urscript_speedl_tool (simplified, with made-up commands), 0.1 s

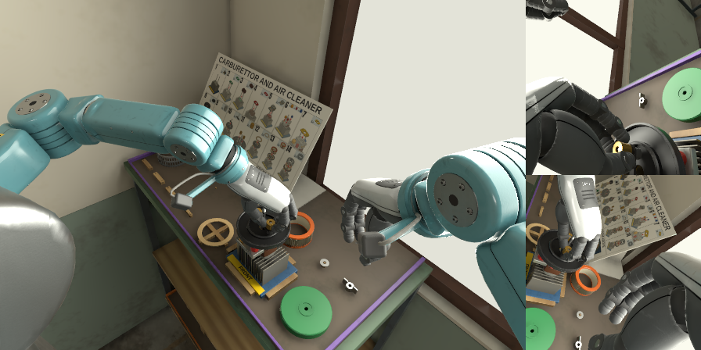R 146 355 283, 0 100 0, -16 0 99, 22, tips 15 28 125, 24 65 125, 7 66 126. L 29 454 408, 11 97 22, -97 5 24, 8, tips 17 -35 124, 23 -59 125, 5 -58 124. Base. Camera 620, 2 64 77, 100 -4 0

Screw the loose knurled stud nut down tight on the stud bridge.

right: speedl(in_tool([0.000, 0.000, 0.000, 0.00, 0.00, 0.00]), a=5)
right: rq_move(195)
right: set_thumb([0.000, 0.000, 0.000])
right: set_index([0.000, 0.000, 0.000])
right: set_middle([0.000, 0.000, 0.000])
left: speedl(in_tool([0.011, 0.005, 0.007, -0.41, -0.12, -1.68]), a=5)
left: rq_move(228)
left: set_thumb([0.004, 0.015, 0.003])
left: set_index([-0.009, -0.014, -0.002])
left: set_middle([0.000, 0.000, 0.000])
set_base([0.000, 0.000, 0.00])
